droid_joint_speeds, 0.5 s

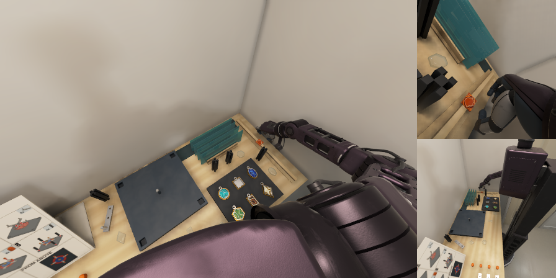R joints 2 62 -26 82 71 -28 -27, 428 -412 902, 6 -15 -99, 92 40 0, 19, tips 13 17 91, 14 61 91, 5 37 63, -8 34 55, -18 33 50. Torso joints 847. Base. Camera 116 -26 1554, 50 -17 -85, -33 -95 0

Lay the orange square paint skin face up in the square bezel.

[0.06, -0.08, -0.02, -0.14, 0.01, 0.02, -0.06, 0.76, 0.000, 0.000, 0.000, 0.000, 0.000, 0.000, 0.000, 0.000, 0.000, 0.000, 0.000, 0.000, 0.000, 0.000, 0.000, 0.000, 0.000, 0.000, 0.000]
